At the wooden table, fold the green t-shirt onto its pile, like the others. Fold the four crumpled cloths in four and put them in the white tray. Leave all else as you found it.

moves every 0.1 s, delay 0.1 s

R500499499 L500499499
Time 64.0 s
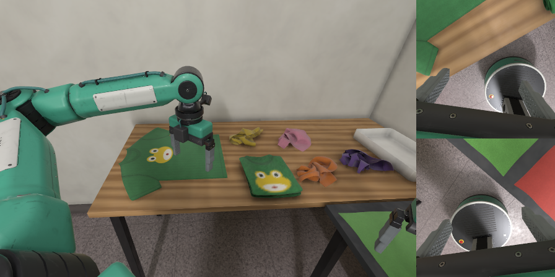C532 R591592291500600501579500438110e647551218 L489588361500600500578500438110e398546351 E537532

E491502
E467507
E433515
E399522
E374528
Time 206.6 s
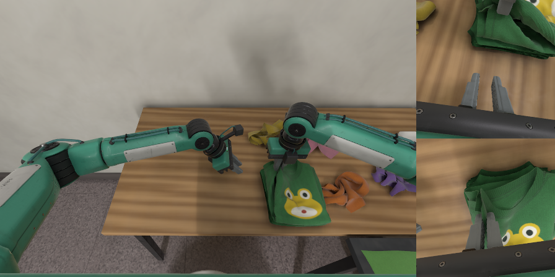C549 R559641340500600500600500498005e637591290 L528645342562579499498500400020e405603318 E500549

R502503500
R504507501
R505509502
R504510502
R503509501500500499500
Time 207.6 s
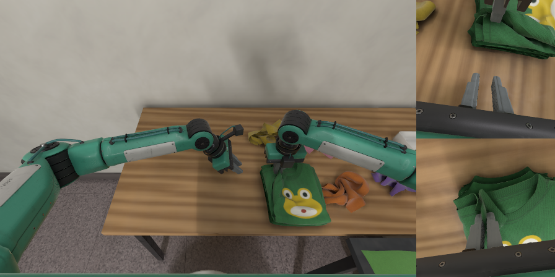C549 R561649342508600500600492498005e634593292 L528645342561579499498500400020e405603318 E500549

R496507500500500492500
R497504500500500493500
R498503500500499494500
R499501500500500496500
R499500500501500498500
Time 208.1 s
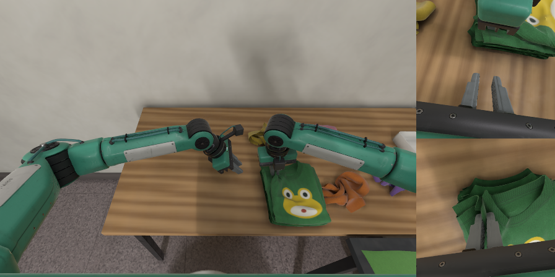C549 R559653342520598499598480499005e629595297 L528645342562579499498500400020e405603318 E500549

R500499499
hold
R500499499500500500510
R499500499500500500505
R498499499500500500507 L499498499
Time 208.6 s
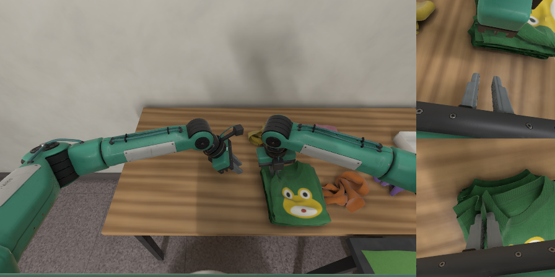C549 R559652343521598500598479498015e629595297 L528645342562579499498500400020e405603318 E500549

hold
R497497499500500500518 L498497499
R496497499 L498497499
R496496499 L498496499
R495495499500500501500 L497496499
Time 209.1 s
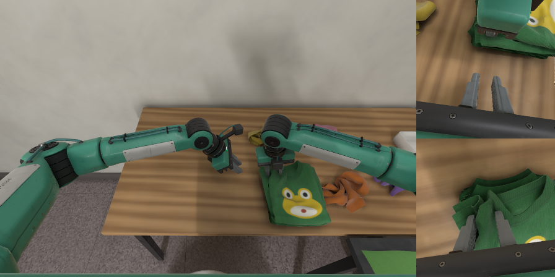C549 R558652342521598500598479498030e628595298 L528644342562579499498500400020e404602318 E500549

R494494499500500502504 L497495499
R494492499500500503500 L497495499
R494490500500500503500 L497495499
R495488500500500503500 L496495499
R496486499500500503504 L496495499500500500503
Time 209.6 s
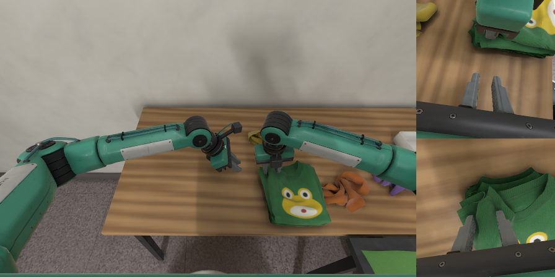C549 R556648343516599499599484498034e628594298 L526642342562579499498500400020e403601318 E500549

R499484500 L495494500500499503500
R503482501 L494493500500499507500
R507479502 L493492501500499508500
R509476503 L491491502499499508505
R511477503 L489490503499498509500
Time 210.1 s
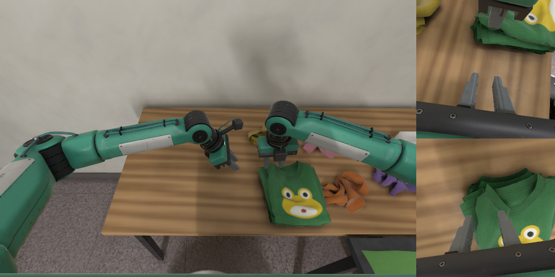C549 R557639343514599500599486498038e630590298 L524639343554584500500500400028e404596320 E500549

R512479503500500500503 L488488504499498509500
R515482502500497501500 L488488504499499508500
R518483502499494502500 L488488504500499508505
R523485501499492502500 L487488504500499509500
R526485502500492502500 L487488504499499509500
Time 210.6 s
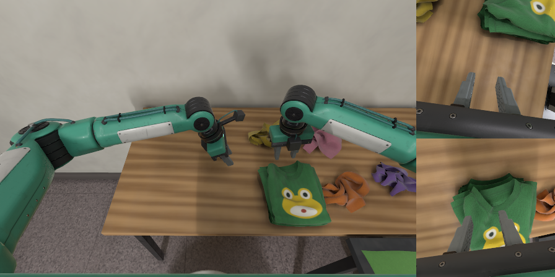C549 R565629345512599500599488504041e636584293 L518633345541591500503499400033e405588324 E500549

R530485502500492502500 L488489505499499508500
R533485502499492502500 L489490504500499508505
R536486501499492502500e519483479 L490491503500498509500
R537487501500492502503 L491492503499498509500
R537487502500492502500 L494494502499499509500
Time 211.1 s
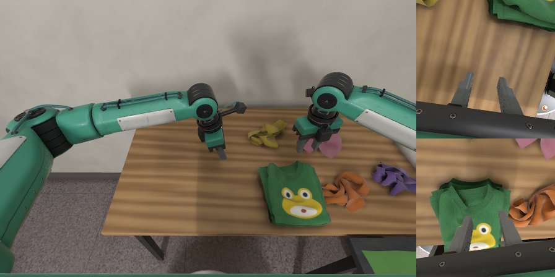C549 R582622346508600500598492519041e647576282 L512628348526596500506499400038e408581327 E500549

R537487501499492502500 L496496501500499508500
R536488501499493502500 L497498500500499505500
R534489501500493502500 L498499500500499502503
R531490501500492501500 L499499499500500500500
R528491500499492501500
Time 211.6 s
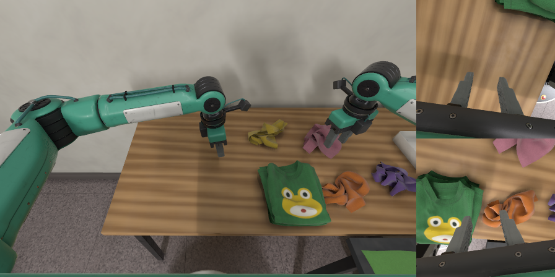C549 R601616347504600501594496533044e653571270 L511627349517599500507498400041e410578329 E500549

R524492500499492502500
R520494500500492502500
R514496500500492502500
R509497500500493502500
R504498499500496501500
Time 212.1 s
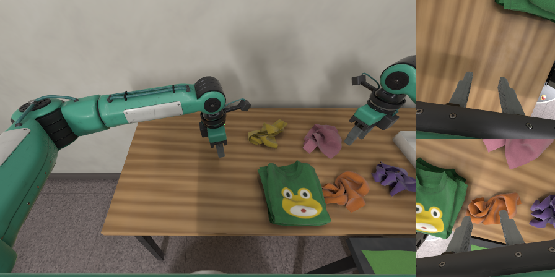C549 R612614348501600500589500546044e655569265 L511627349517598500507498400041e410578329 E500549

R500498499
hold
hold
R499499499 E498500
E482495
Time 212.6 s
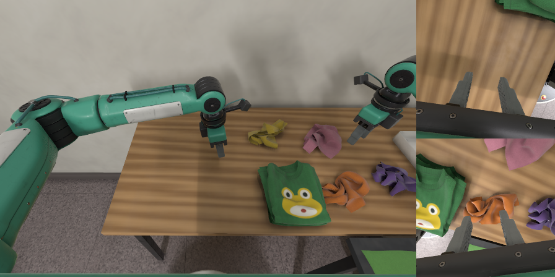C549 R613614348500600500588500548044e655569265 L511627349517598500507498400041e410578329 E500549

E454486
E419475
E388465
E368458
E361456
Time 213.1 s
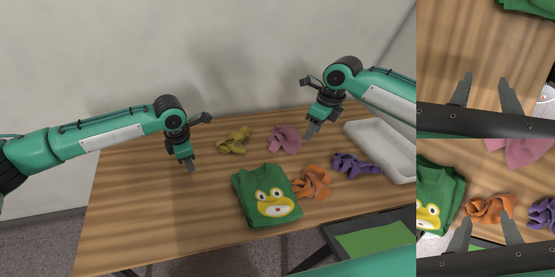C543 R568616377500600500567500575044e635571314 L471629345516598505540498408041e383580292 E481543

E370459
E394466
E430478
L500499498
hold
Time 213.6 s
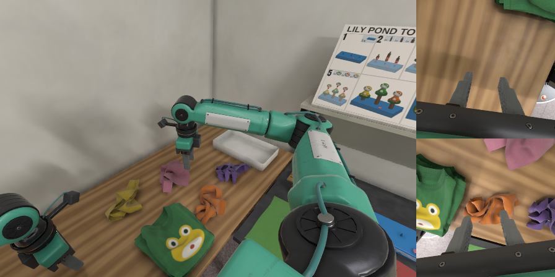C533 R475620389500600500515500599044e566575373 L412633308511598514584498445041e367584216 E447532

hold
hold
hold
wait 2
B501494500
B503481500
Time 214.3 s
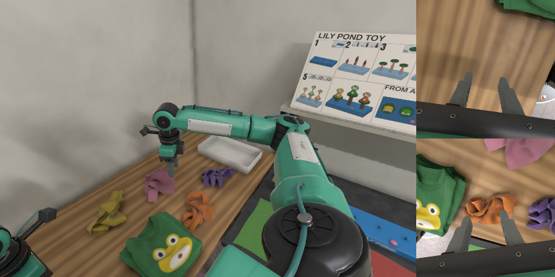C532 R470620388500600500512500599044e562575375 L409634305510598514585498448041e367585213 E446532

B505465500
B507453500
B507449500
B507452500
B505462500
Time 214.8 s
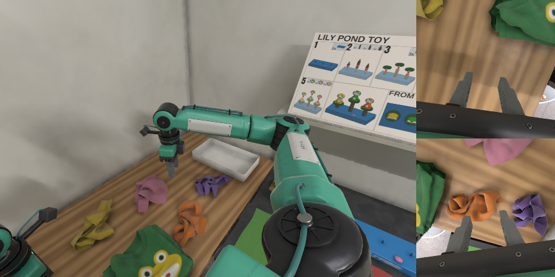C532 R470621388500600500512500599044e562575376 L409634305510599514585498448041e368585213 E446532

B503478500
hold
hold
hold
hold
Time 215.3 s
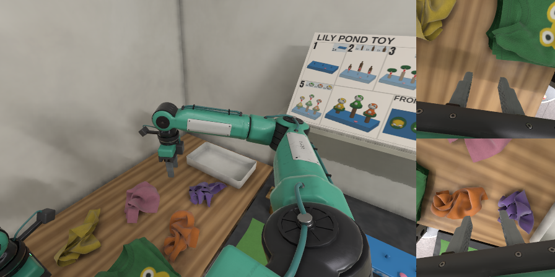C532 R469620388500600500512500599044e561575375 L409634305510598514585498448041e367585212 E446532

hold
hold
hold
hold
hold
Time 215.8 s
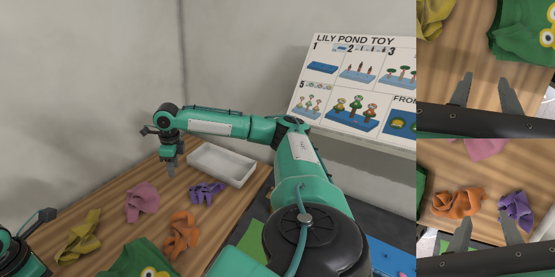C532 R470620388500600500512500599044e561575374 L409634305510598514585498448041e367585212 E446532

hold
E502500
E517506
E546516
E581529
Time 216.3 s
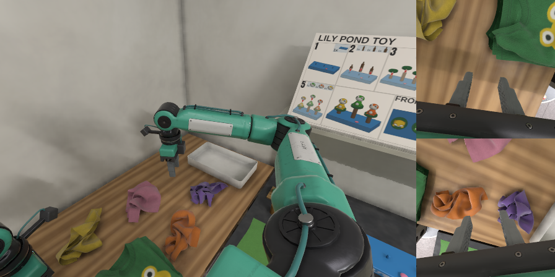C533 R475620389500600500515500599044e566575373 L412633308511598514584498445041e367584216 E447532

E611539
E628545
E630546
E615541
E585530
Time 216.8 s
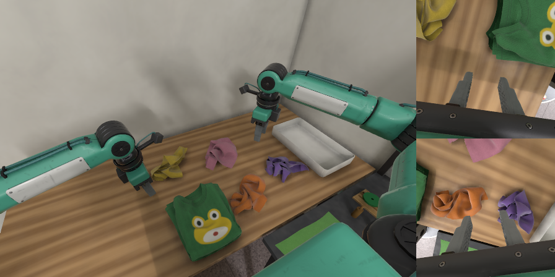C545 R568615377500600500567500574044e635570313 L471629345516598505539498408041e383580293 E481544

E550517
hold
hold
hold
hold
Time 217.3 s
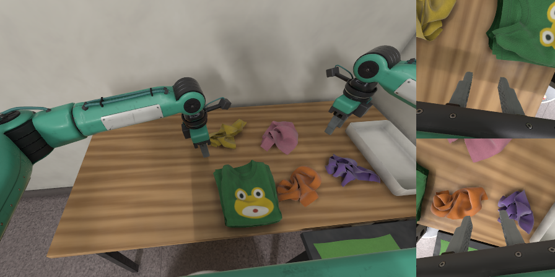C549 R601614358500600500582500557044e651569281 L499627349517598501517498401041e401578319 E494549

hold
hold
L499499500497493497497
L500500502495487493500
L500501505494484492500
L500502507493484492500
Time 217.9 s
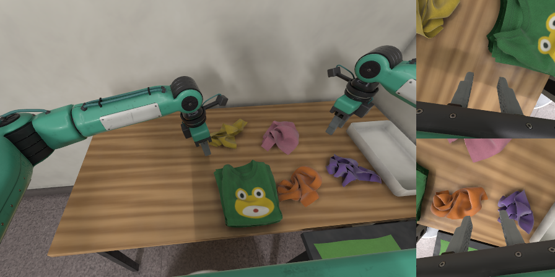C549 R601614358500600500582500557044e651569280 L499628351524597499531491405038e399581318 E494549

L501501510493484491500
L502503512493484491500
L502503515494483492500
L502503516494483492497
L502503518494484491500
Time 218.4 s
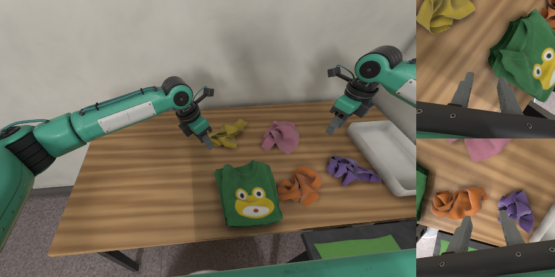C549 R601614358500600500582500557044e651569280 L500629358539592496555473421035e397588315 E494549

L503505519493484491500
L503505520493484492500
L504505521494484492500
L504505522494484492500e505508499
L504506522494484492496
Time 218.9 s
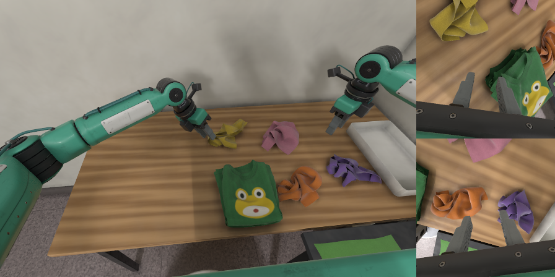C549 R601614358500600500582500557044e651569280 L503632369553585498569455443035e399593314 E494549

L504505522494483491500
L505506522494483491500
L505506522494484492500
L505507521494484492500
L505507520494484492500
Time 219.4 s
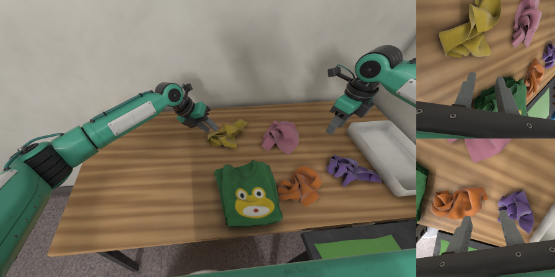C549 R601613358500600500582500557044e651569280 L506635381565576506574439472031e403599313 E494549

L504507519494483492497
L505506517494483492500
L505507515494484491500
L505507514494484491500
L505506512494483492500
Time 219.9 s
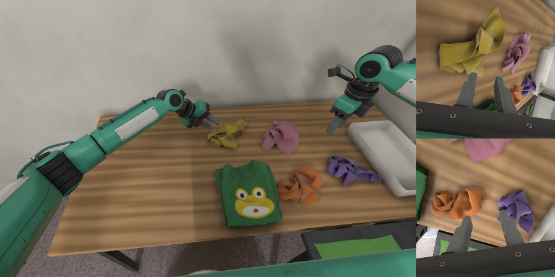C549 R601613358500600500582500557044e651569280 L509640391572567517568426501028e407605311 E494549

L505507509494483492500e505508497
L505506507494485492497
L505508505496491495500
L506510503
L507510503
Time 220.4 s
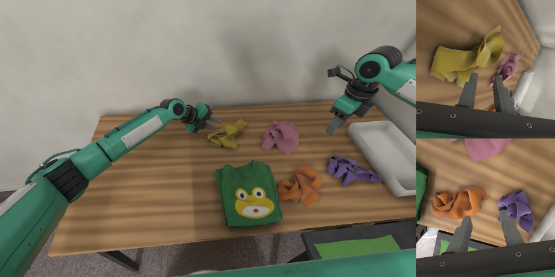C549 R601614358500600500582500557044e651569280 L512644395574562526558421521025e410609310 E494549

L506512503
L506512502
L506513501
L505512501
L505509501
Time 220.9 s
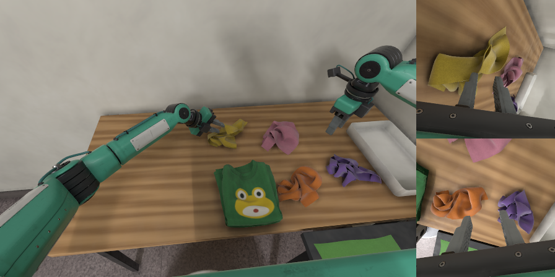C549 R601614358500600500582500557044e651569280 L516652396574562526558421521025e416612309 E494549

L503506501
L502504500
hold
hold
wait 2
L501500500
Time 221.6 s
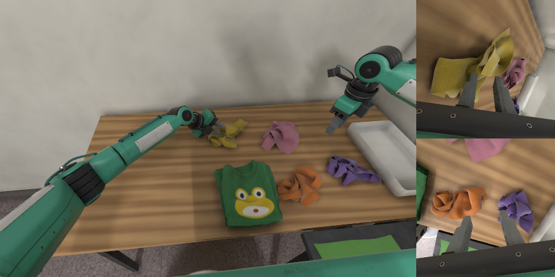C549 R601614358500600500582500557044e651569280 L517654397574562526558421521025e418613309 E494549

L503502500
L505503501
L506505501500499500497
L507506502
L509507501
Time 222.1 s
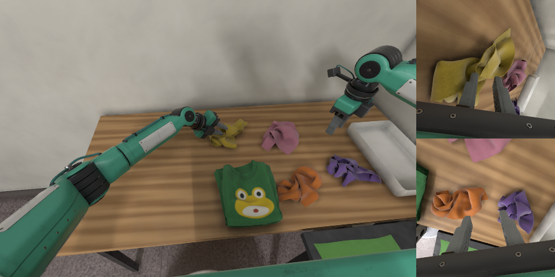C549 R601614358500600500582500557044e651569280 L520657398574562527558421521022e422613310 E494549

L508507502
L507506502
L505504501
L503502500
hold
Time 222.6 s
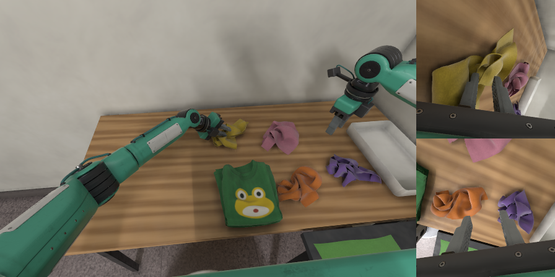C549 R601614358500600500582500557044e651569280 L523660399574562527558421521022e427614310 E494549

L500499499
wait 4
L501499499501500498500
L502499499501500497500
L503499499501500496500
L504498500502500496500
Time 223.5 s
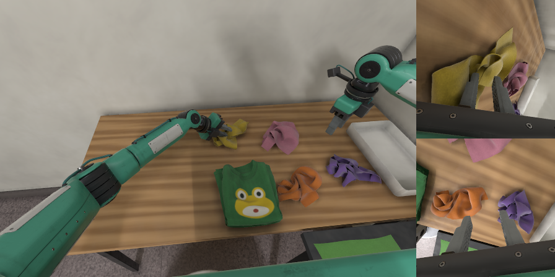C549 R601614358500600500582500557044e651569280 L524660399576559527556420520022e428615309 E494549

L505498500502500496500
L505498500502500497500
L505499499501500497500
L505499499501500496500
L504498499502500496500
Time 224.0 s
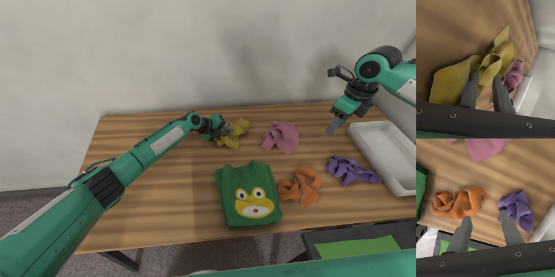C549 R601614358500600500582500557044e651569280 L527660400579554529550416518022e431617308 E494549

L502498499502500497500
L501498499501500498500
hold
hold
hold
